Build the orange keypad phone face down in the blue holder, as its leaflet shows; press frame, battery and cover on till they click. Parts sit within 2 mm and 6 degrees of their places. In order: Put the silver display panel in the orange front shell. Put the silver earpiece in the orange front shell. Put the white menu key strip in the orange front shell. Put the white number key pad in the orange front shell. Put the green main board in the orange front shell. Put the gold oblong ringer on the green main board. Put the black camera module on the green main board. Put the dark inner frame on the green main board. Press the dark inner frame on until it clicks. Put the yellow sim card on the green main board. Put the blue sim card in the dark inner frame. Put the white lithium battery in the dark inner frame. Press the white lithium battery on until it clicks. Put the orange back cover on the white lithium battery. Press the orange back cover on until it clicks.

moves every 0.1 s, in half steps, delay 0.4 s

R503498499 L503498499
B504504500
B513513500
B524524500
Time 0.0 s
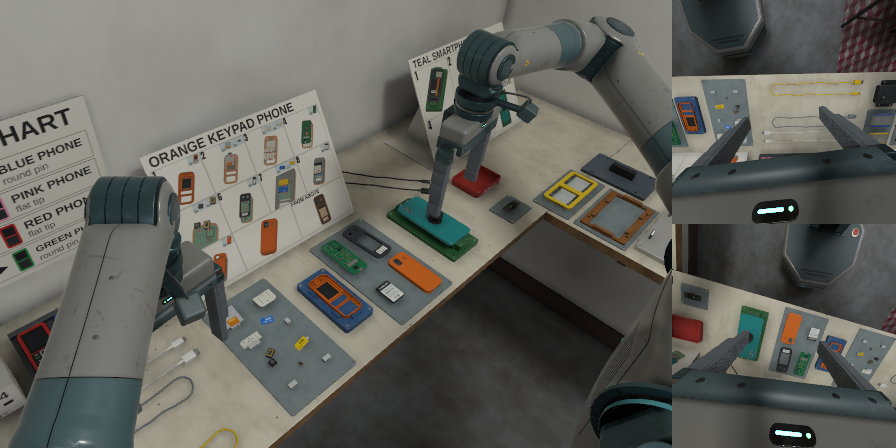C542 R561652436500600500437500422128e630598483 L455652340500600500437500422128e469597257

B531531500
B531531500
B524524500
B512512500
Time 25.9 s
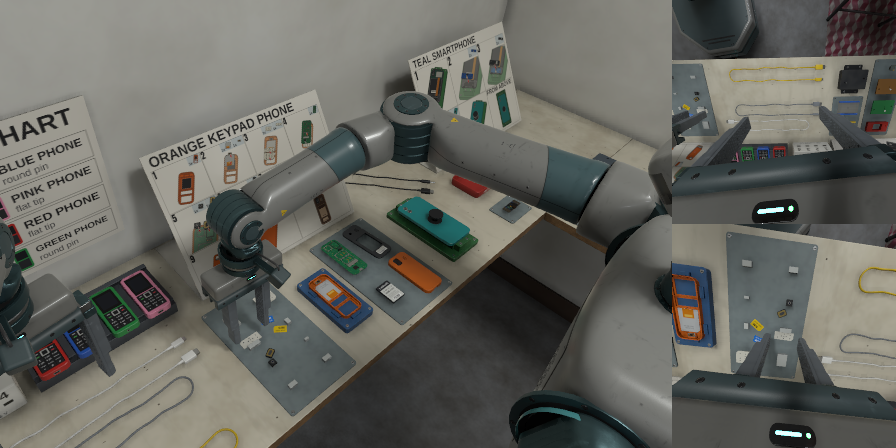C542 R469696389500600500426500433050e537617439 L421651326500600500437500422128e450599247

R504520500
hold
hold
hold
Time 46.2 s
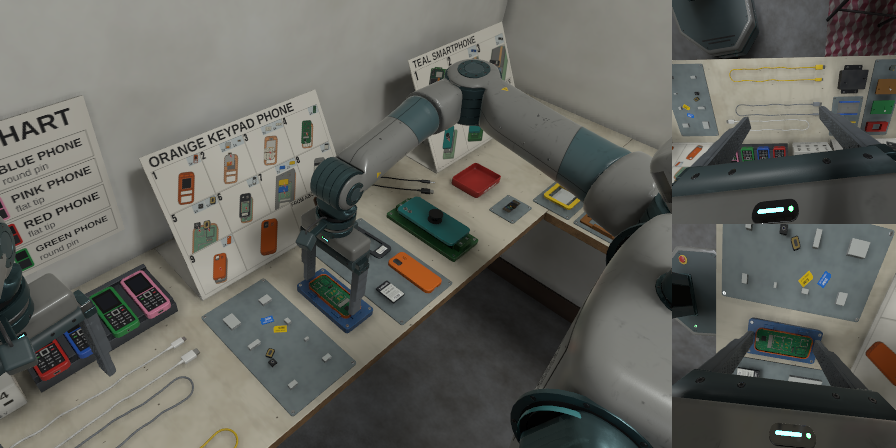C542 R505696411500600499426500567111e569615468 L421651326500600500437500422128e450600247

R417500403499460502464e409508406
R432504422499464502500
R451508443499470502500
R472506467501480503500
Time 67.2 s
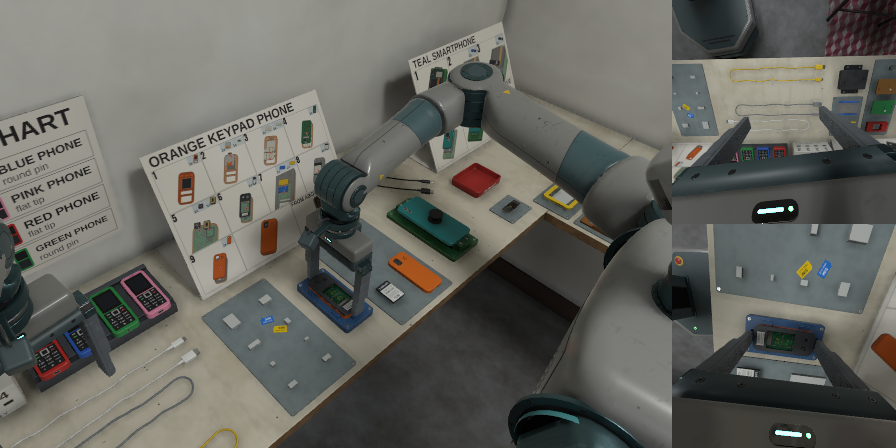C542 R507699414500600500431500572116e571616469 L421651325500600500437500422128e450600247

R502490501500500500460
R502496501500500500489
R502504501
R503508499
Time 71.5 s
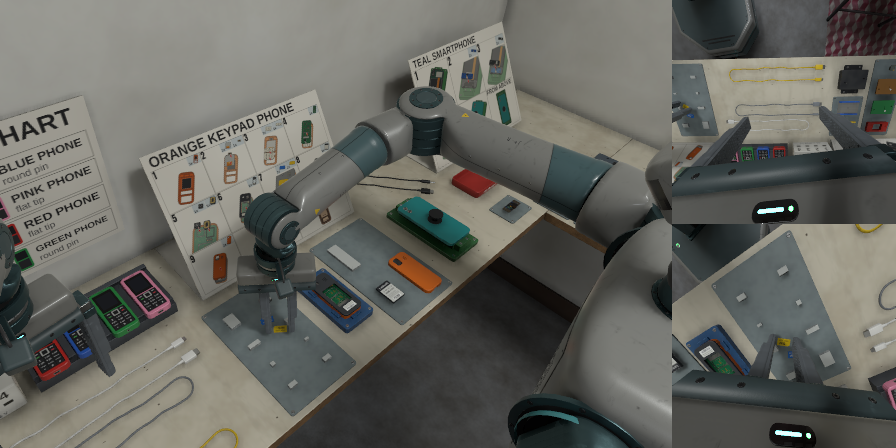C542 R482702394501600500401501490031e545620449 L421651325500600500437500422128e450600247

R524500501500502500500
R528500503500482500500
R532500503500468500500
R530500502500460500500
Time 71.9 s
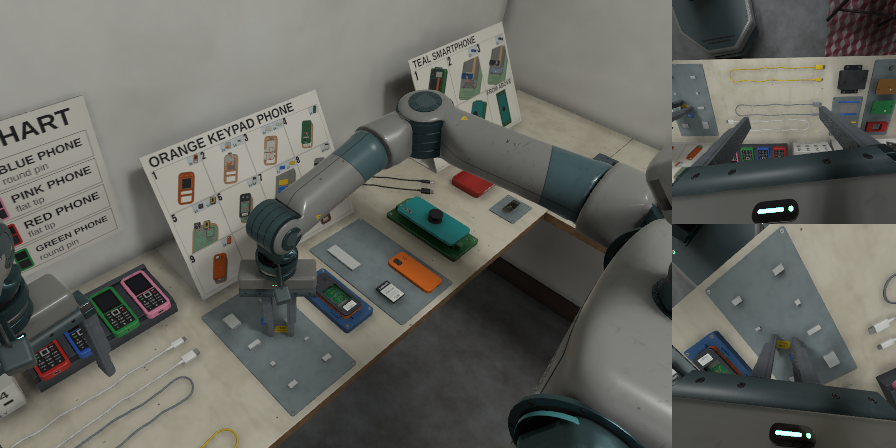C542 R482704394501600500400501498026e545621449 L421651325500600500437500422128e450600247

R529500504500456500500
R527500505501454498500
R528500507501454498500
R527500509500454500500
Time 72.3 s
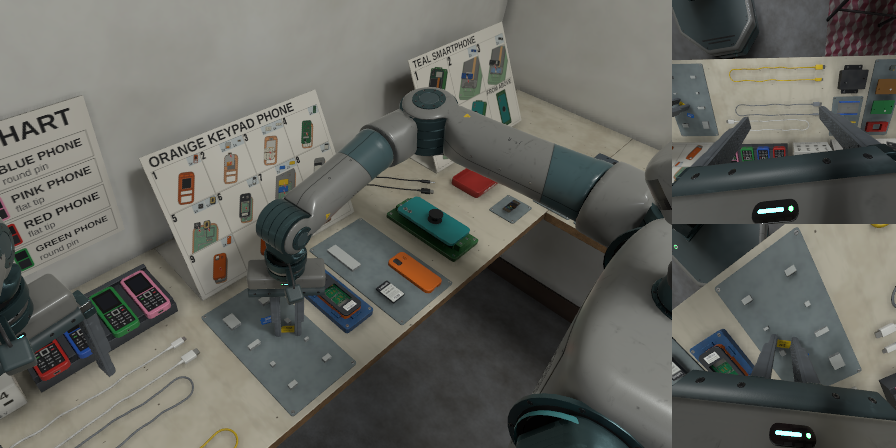C542 R486704395500600500401500489026e547621451 L421651326500600500437500422128e450600247

R526500511500456500500
R527500514500458500500
R525500513500460500500
R524500515501462498500
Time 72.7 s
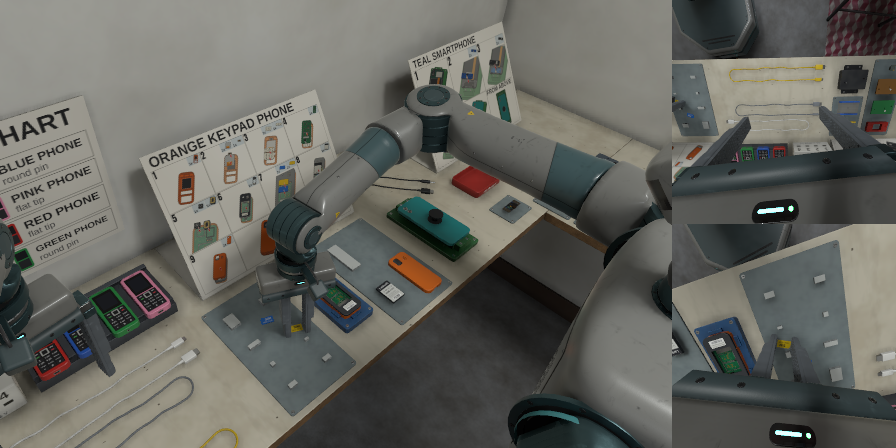C542 R490704395500600501407500465026e550621453 L421651325500600500437500422128e450600247

R523500516501466498500
R520500515501472498500
R516500513500480500500
hold
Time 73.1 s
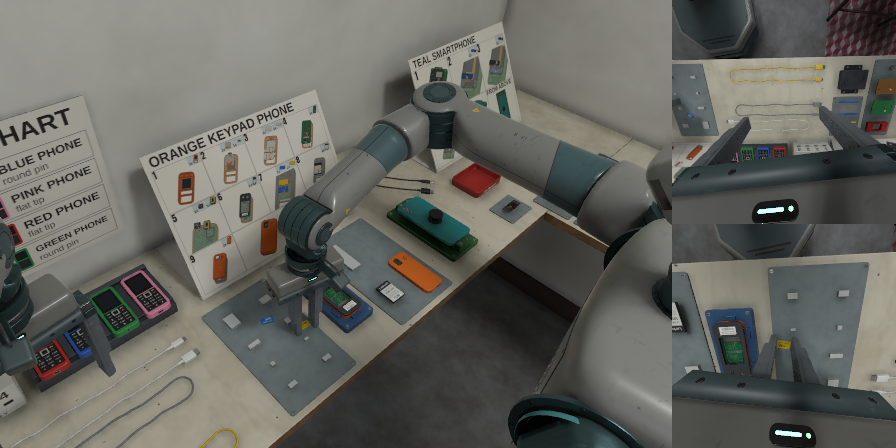C542 R494704397500600500418500443026e553620456 L421651325500600500437500422128e450600247

hold
hold
hold
R504492500501500498504
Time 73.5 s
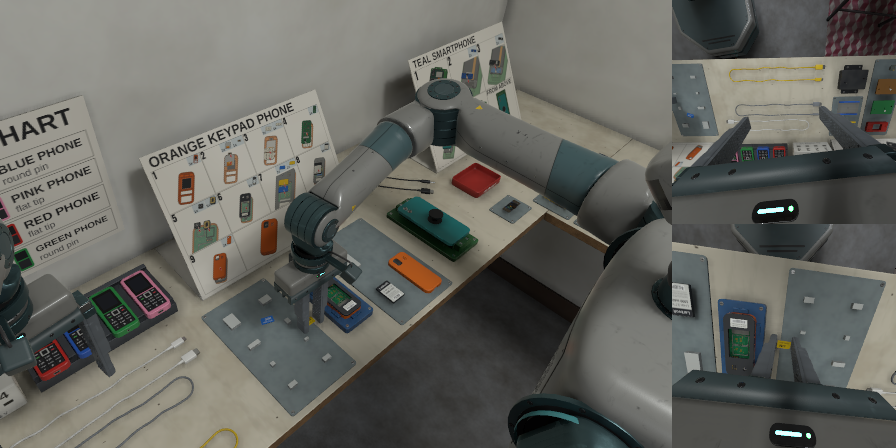C542 R496704399500600500427500432026e555620458 L421651325500600500437500422128e450600247

R504482500501502498500
R502476501498512499500
R502474501498528499500
R502482501495548497500
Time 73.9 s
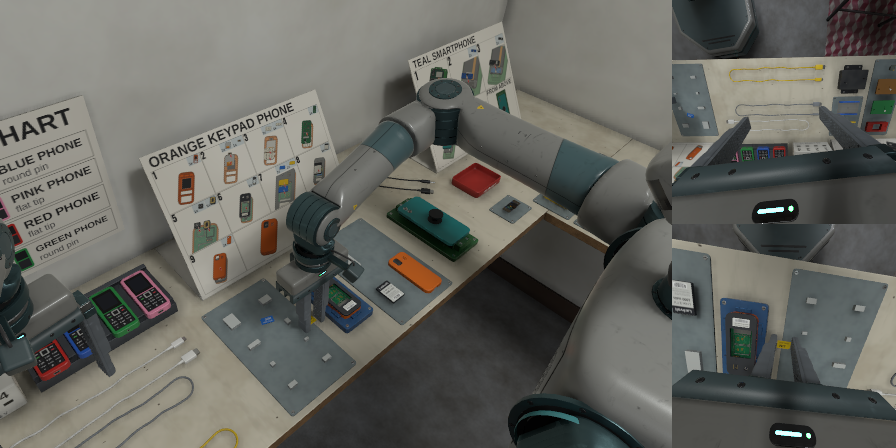C542 R497704400500600500428500431026e556620459 L421651325500600500437500422128e450600247

R504488502493564496494e504500505
R504496502493574496500e509504509
R504498502492578498500
R502498501492578498500
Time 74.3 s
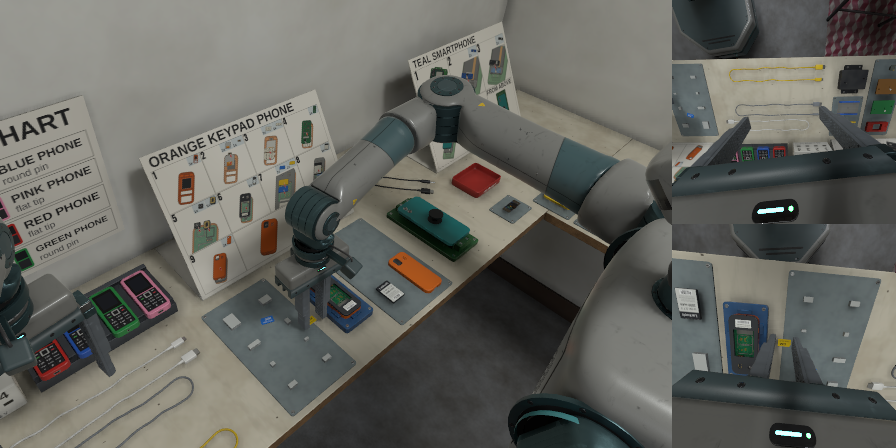C542 R497701400501600500422501437030e556619459 L421651325500600500437500422128e450600247

R500498500491578500500
R502498501491580500500
R502498501490580502500
R499498502490580502500
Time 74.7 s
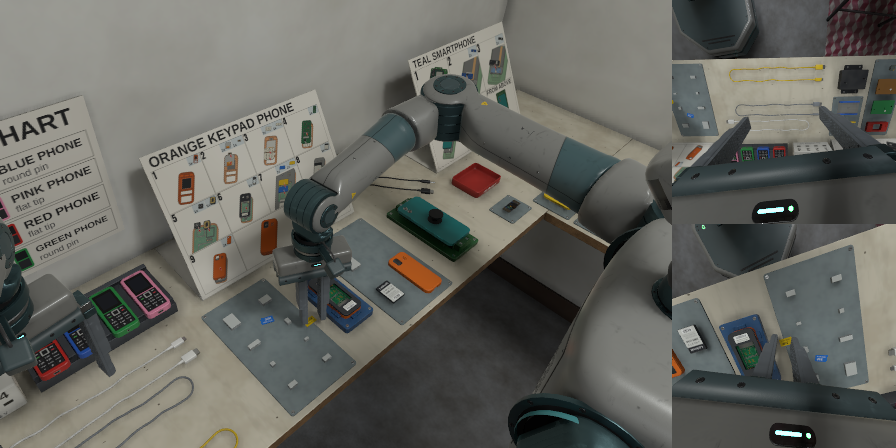C542 R497701400502600495404500474024e557619460 L421651325500600500437500422128e450600247

R498498504491578504500e523506516
R498498504491578504500
R499498502493576505500
R498498504493566505500
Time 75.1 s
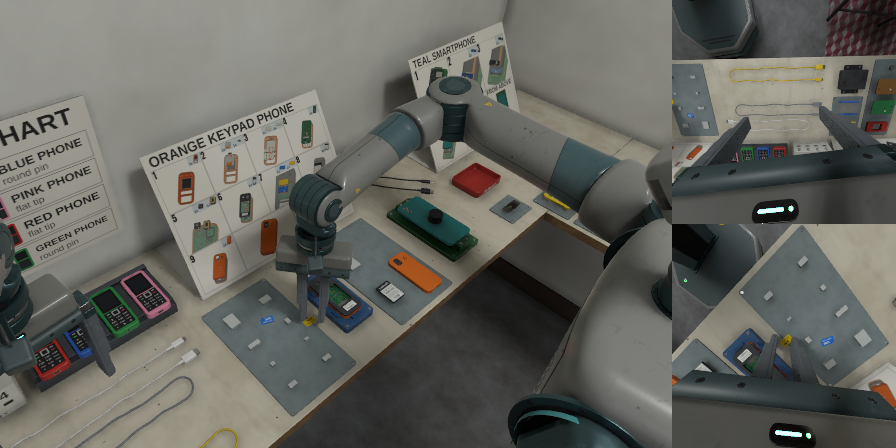C542 R497700400498599490402500518024e561621462 L421651325500600500437500422128e450600247

R499498502495552504500
R501498503496532503500
R502498501
hold
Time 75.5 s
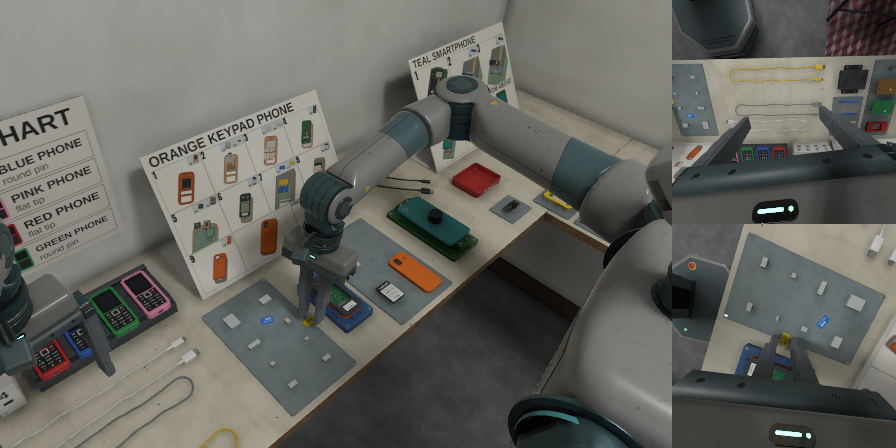C542 R496700401491599488419500558024e564621465 L421651325500600500437500422128e450600247

hold
hold
R503506499502500501497
R503512499
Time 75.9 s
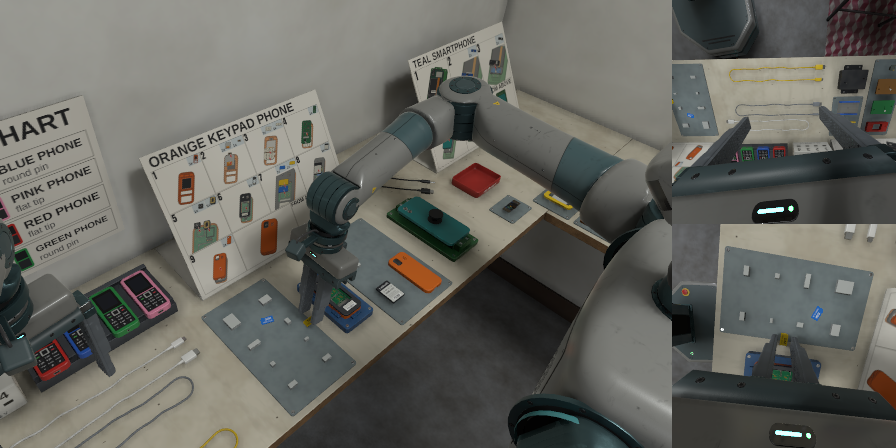C542 R496700401487598488431500572024e566622466 L421651325500600500437500422128e450600247

R501518498
R501518498500500500500
R501514498
R500508500
R500504500
hold
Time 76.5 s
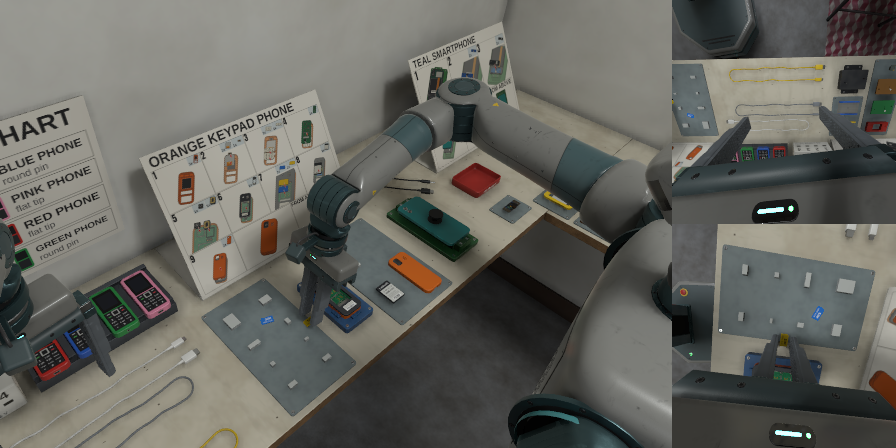C542 R496702401487598488431500572021e566623466 L421651325500600500437500422128e450600247

hold
hold
R503500499500500500492
hold
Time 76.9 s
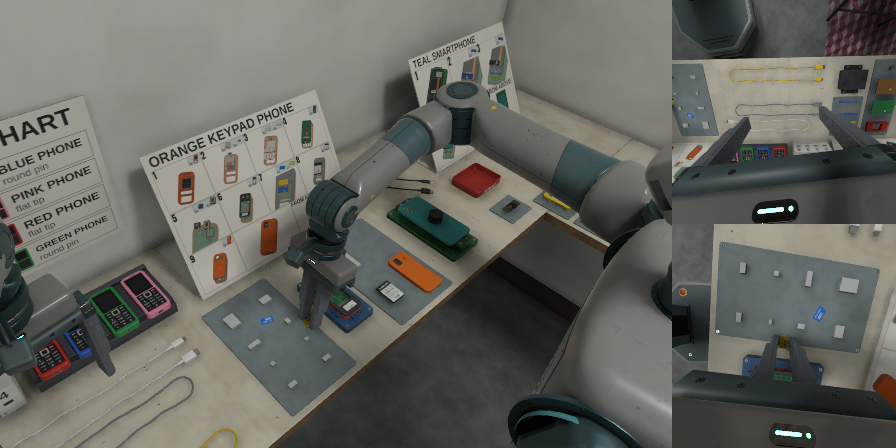C542 R495704401487598488431500572021e566625466 L421651325500600500437500422128e450600247

hold
R502500501500500500497
hold
R502494501
R502488501
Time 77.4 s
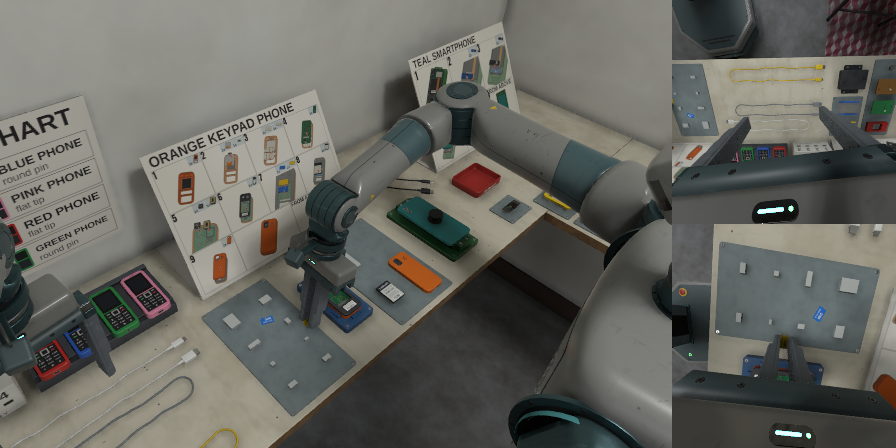C542 R495704401488599488431500572014e566625466 L421651325500600500437500422128e450600247

R502478501500500500496
R506468505500500500508
R528458533
R550454564e568468542
R565464583e589476550
R564480582e586486547
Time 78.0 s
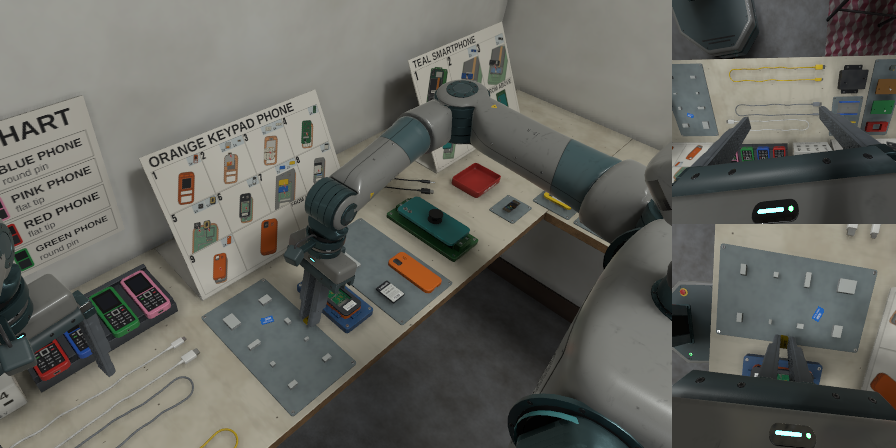C542 R495702401488599488431500572014e566624466 L421651326500600500437500422128e450600247

R546494555e560496528
hold
hold
hold
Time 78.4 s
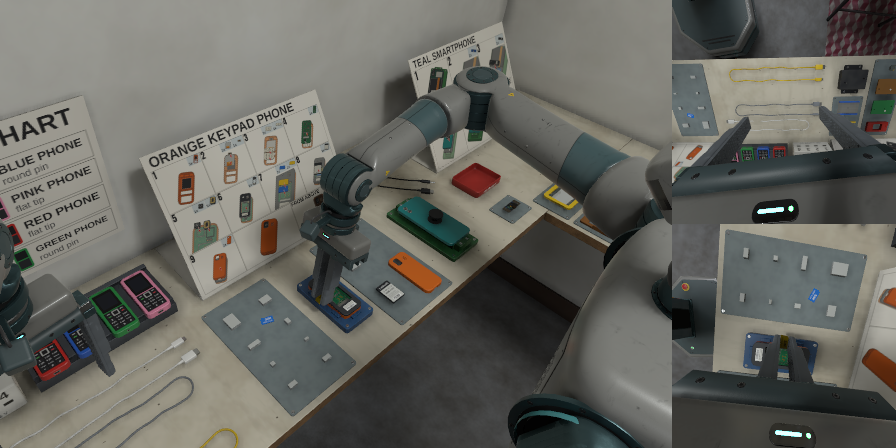C542 R502696410487598488431500572014e574619471 L421651326500600500437500422128e450600247

hold
hold
hold
R502502501
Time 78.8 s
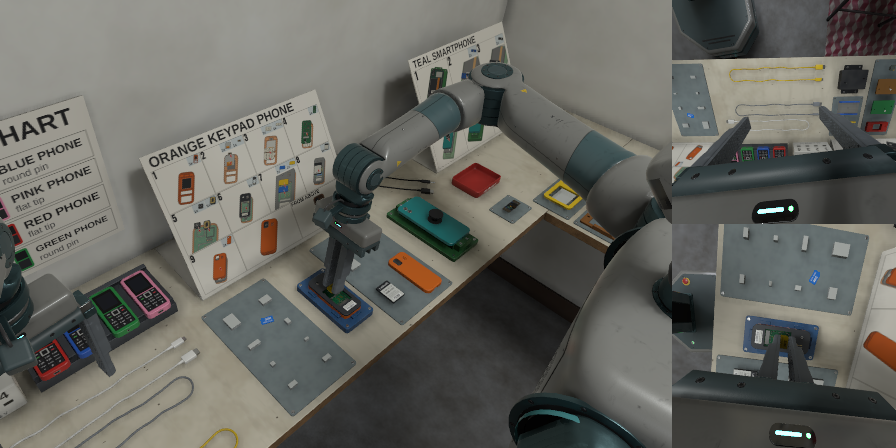C542 R506696415488599488431500572014e582619475 L421651325500600500437500422128e450600247

R502506501
R500508500
R500506500
R500506500
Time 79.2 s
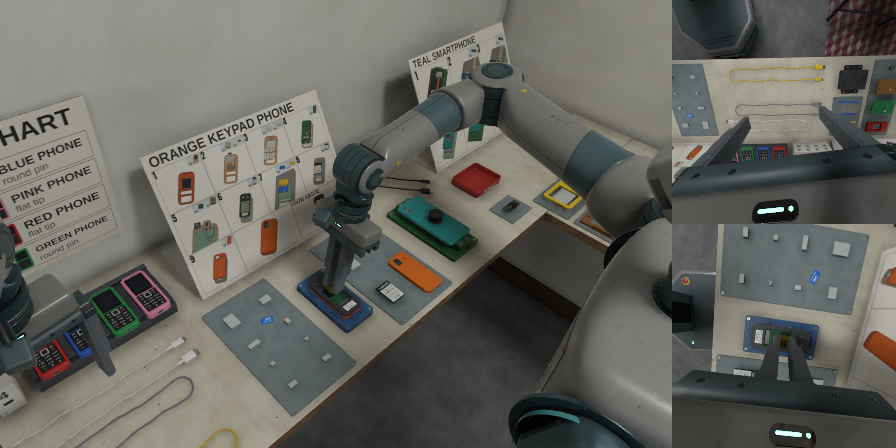C542 R506696416488599488431500572014e582618475 L421651326500600500437500422128e450600247

R503504499
hold
hold
hold
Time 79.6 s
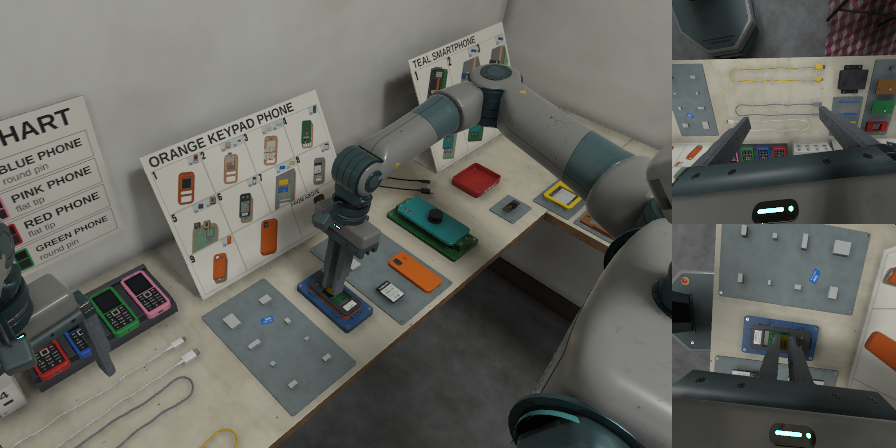C542 R506697416488599488431500572014e581619475 L421651326500600500437500422128e450600247

R502500501499500502510
hold
R502498501
hold
hold
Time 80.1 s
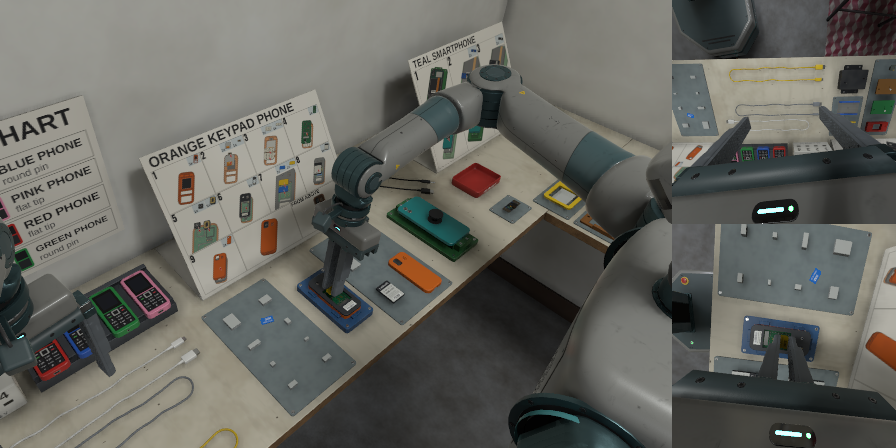C542 R506698415488599488431500572014e581620475 L421651325500600500437500422128e450600247

R503498499500500500492
hold
hold
hold
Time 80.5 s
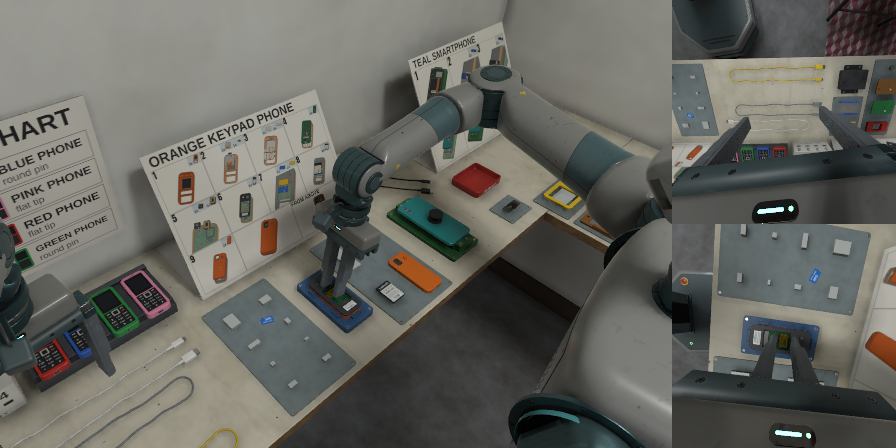C542 R506698416487598488431500572024e582620475 L421651326500600500437500422128e450600247

hold
R503490499
R501482498500496500500
R492480494503484499500
R478486486504470497500
R458492476506448496500
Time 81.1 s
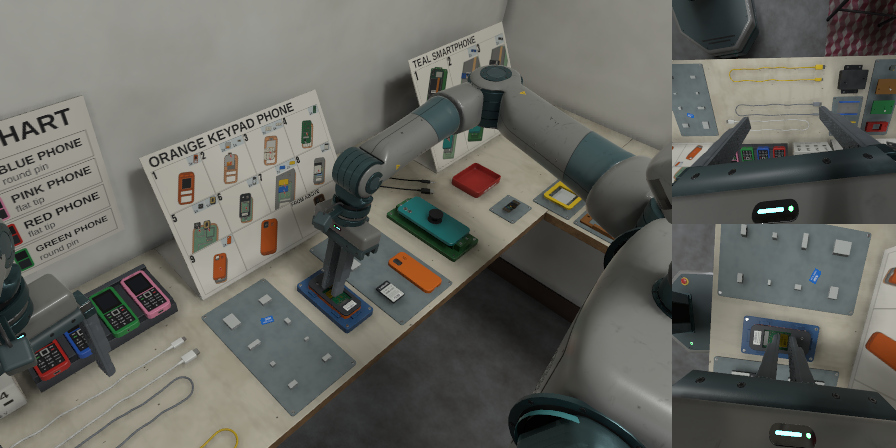C542 R506698416487598488431500572016e582620475 L421651325500600500437500422128e450600247

R440494469507432495518
R429494463510422494500
R424494461512418495500
R424494461513416497500
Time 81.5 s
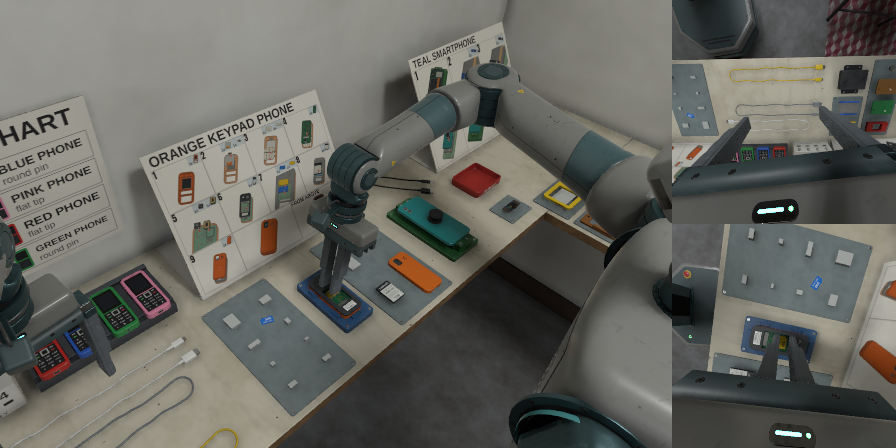C542 R504695414490599488424500565016e580618474 L421651325500600500437500422128e450600247

R423496462512416499500
R424500463513414500500
R428504465513418502500
R442506473512430504500e435496438
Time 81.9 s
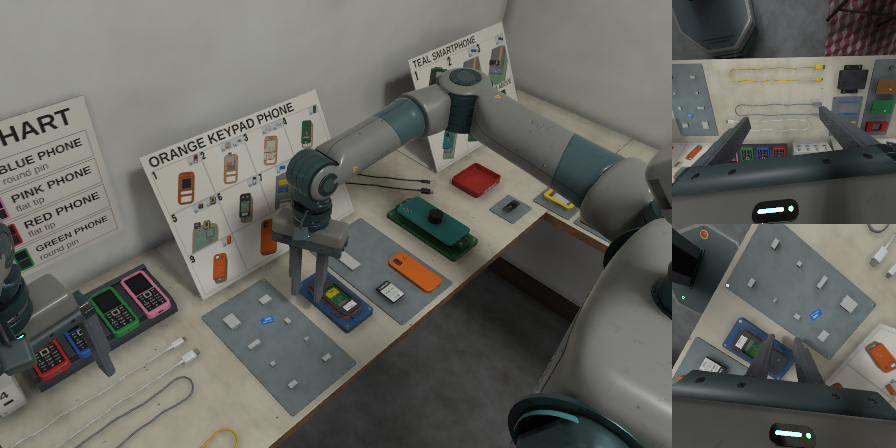C542 R492695408498600490404501527034e565618465 L421651325500600500437500422128e450600247

R458508481508446502500
R478506491505466503500
R491504495
hold
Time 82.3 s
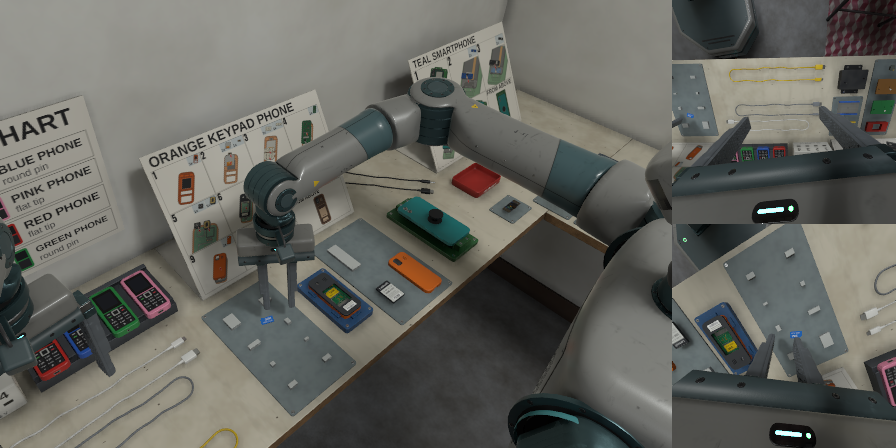C542 R480695402501600497402501480034e550617454 L421651325500600500437500422128e450600247

hold
hold
R503512499500500500496
R502526501
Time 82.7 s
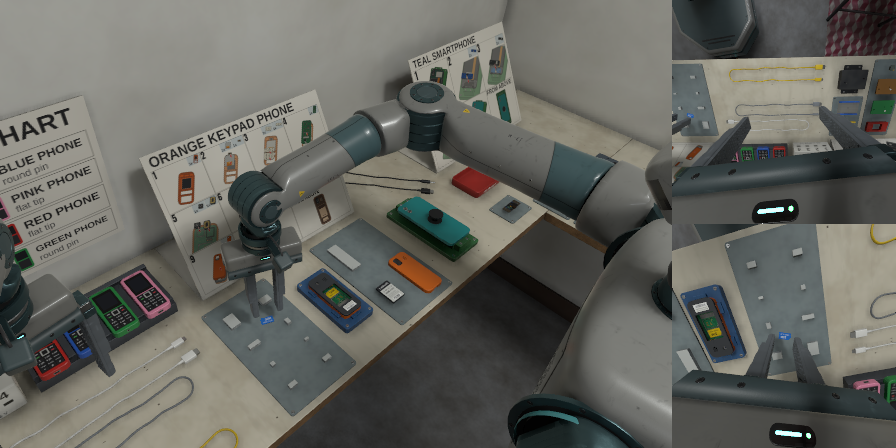C542 R475696401501600500408501461034e545617448 L421651326500600500437500422128e450600247

R502540501
R502542501
R503532499
R504522500
R508508502500494500500
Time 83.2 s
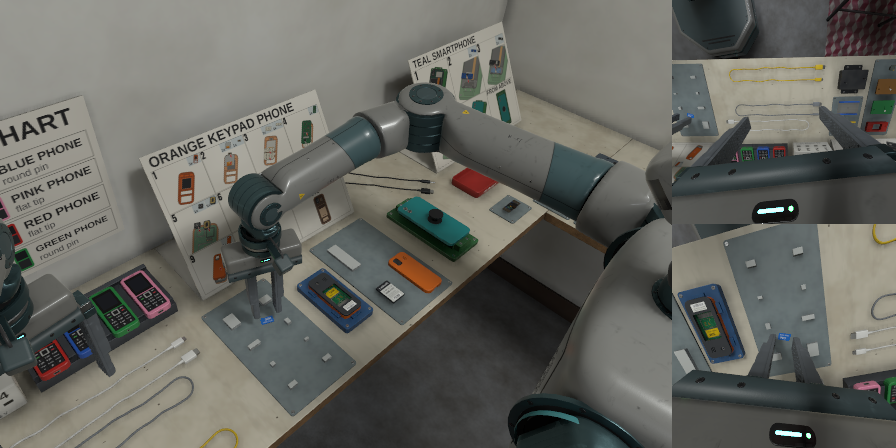C542 R475698401501600500408501461030e545618448 L421651325500600500437500422128e450600247

R513502505500488500495
R518502509500480500500
R523500512500476500500
R527500514500474500500
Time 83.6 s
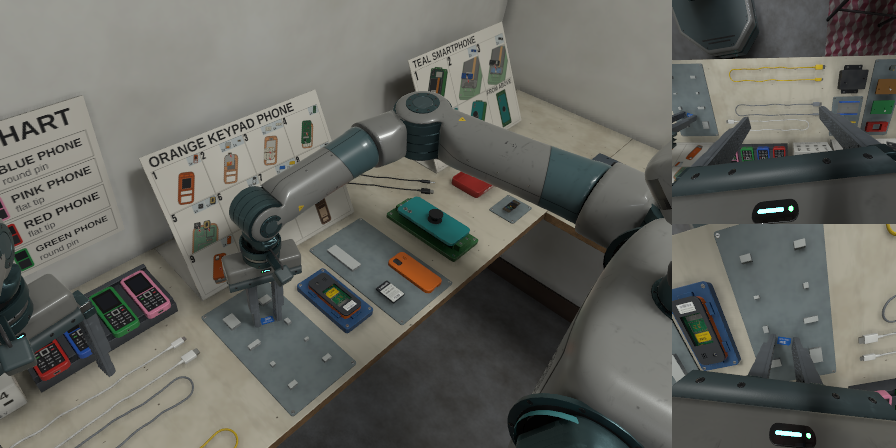C542 R475704401501600500408501461030e544622448 L421651326500600500437500422128e450600247

R527500514500474500500
R526500515500476500500
R526500515500478500500
R525500517501482498500
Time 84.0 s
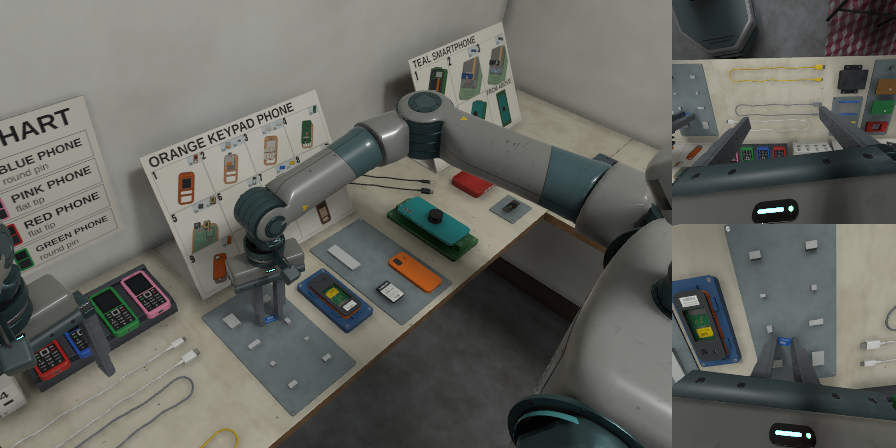C542 R477704402500600500412500453026e546622449 L421651325500600500437500422128e450600247

R523500516501484498500
R522500518500486500500
R524500519500488500500
R526500520500488500500
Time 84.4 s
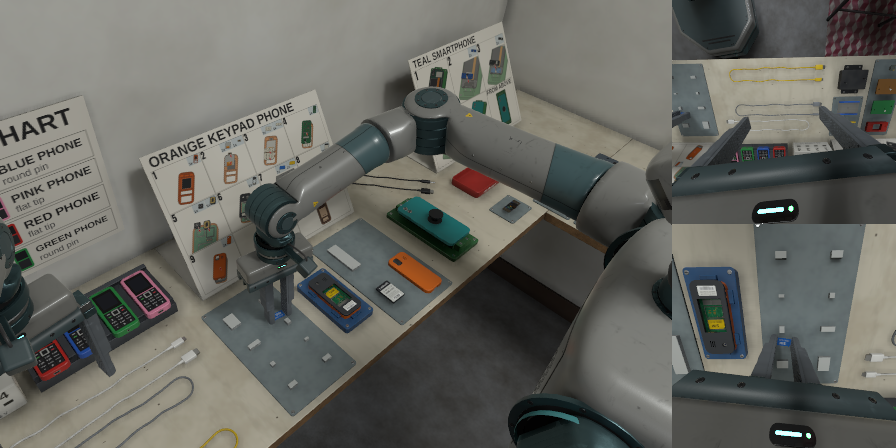C542 R481704404500600500419500441025e549621453 L421651325500600500437500422128e450600247

R524500519501490498500
R520500515501492498500
R516500513
hold
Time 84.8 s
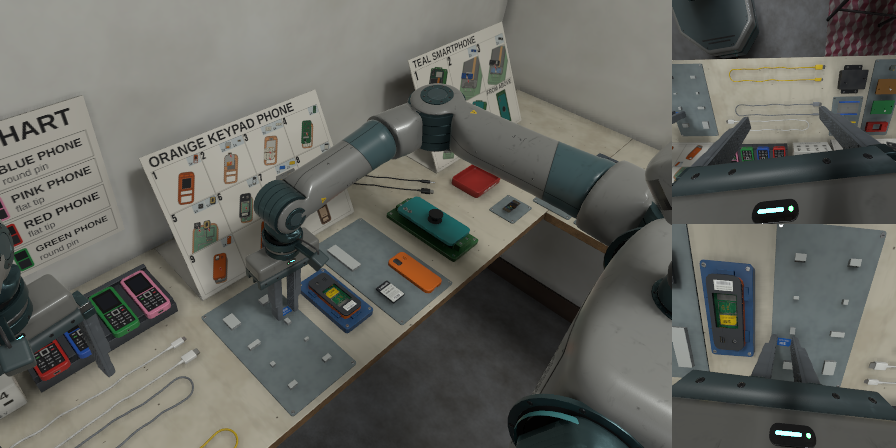C542 R484704407500600500424500435025e552621456 L421651325500600500437500422128e450600247

R508500506500498500500
R505500503
hold
hold
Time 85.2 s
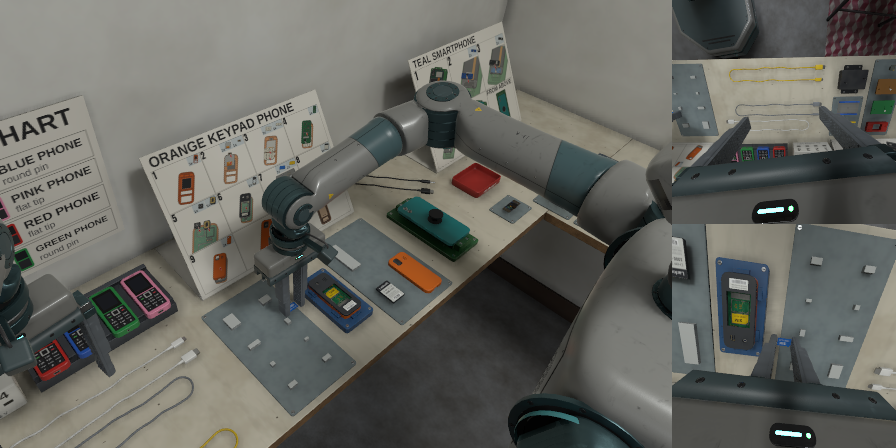C542 R487704409500600500427500431026e555621458 L421651325500600500437500422128e450600247

hold
R502492501501500498504
R503482499500504500500
R503476499500514500500
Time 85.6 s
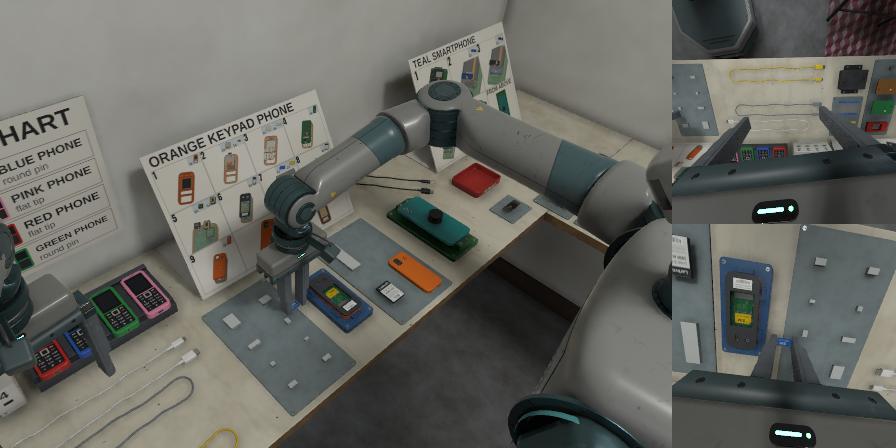C542 R487704410500600500428500430026e555621458 L421651325500600500437500422128e450600247

R503474499498528499500
R504482500495548497500
R504490500493564496495
R504496500493574496500
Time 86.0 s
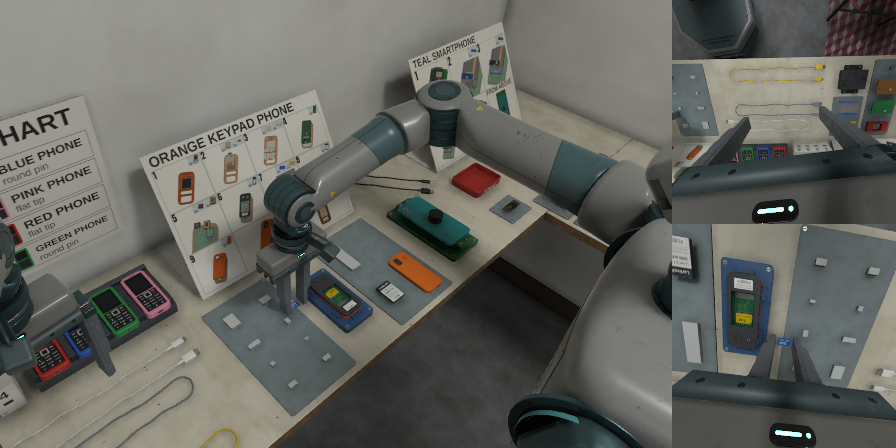C542 R487704410501600500428501431030e555621458 L421651326500600500437500422128e450600247

R504498500493578496500e508506506
R504498500492578498500
R504498497491578500500
R503498499490578502500
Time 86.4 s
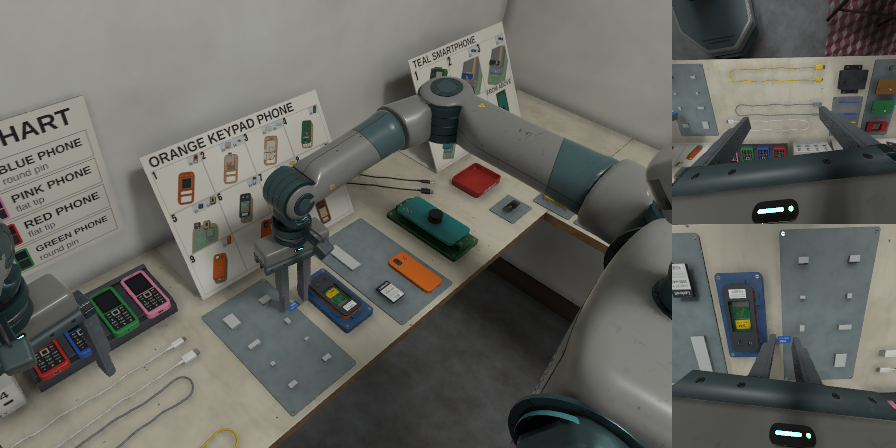C542 R488701410501600498414500448026e556619459 L421651325500600500437500422128e450600247

R503498499490580502500
R502498501490580502500e520506515
R500498500492580503500
R502498501491578504500
